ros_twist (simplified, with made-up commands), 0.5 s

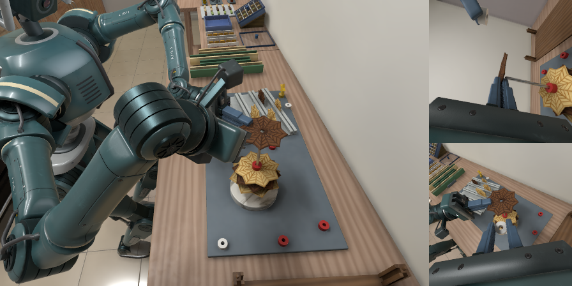R 508 -347 330, 46 55 -70, 77 -63 0, 23. L 550 -240 262, 75 -66 -1, -1 0 -100, 4. Base. Camera 472 -644 635, 0 68 -73, 100 -4 -4

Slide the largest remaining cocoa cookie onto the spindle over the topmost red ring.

right_twist: {linear: {x: 0.000, y: 0.000, z: 0.000}, angular: {x: 0.00, y: 0.00, z: 0.00}}
right_gripper: {position: 0.021}
left_twist: {linear: {x: 0.002, y: 0.007, z: -0.021}, angular: {x: 0.00, y: 0.00, z: 0.00}}
left_gripper: {position: 0.006}
cmd_vel: {linear: {x: 0.000, y: 0.000}, angular: {z: 0.000}}
